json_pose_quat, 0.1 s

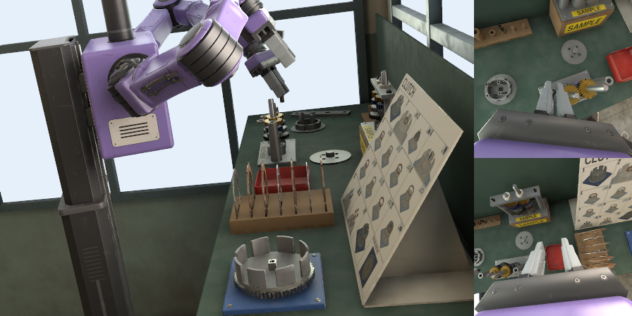R 403 -214 1125, 52 -14 -85, -26 -97 0, 34. L 458 125 980, 39 -37 -85, -69 -72 0, 10. Base. Camera 85 -1526 1341, 13 94 -30, 98 -17 -13
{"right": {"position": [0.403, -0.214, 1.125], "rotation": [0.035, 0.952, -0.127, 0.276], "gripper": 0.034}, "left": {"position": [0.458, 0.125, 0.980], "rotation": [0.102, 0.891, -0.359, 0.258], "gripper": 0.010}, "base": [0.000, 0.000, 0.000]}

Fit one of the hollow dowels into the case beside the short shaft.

{"left": {"position": [0.448, 0.123, 0.976], "rotation": [0.106, 0.889, -0.367, 0.253], "gripper": 0.000}}
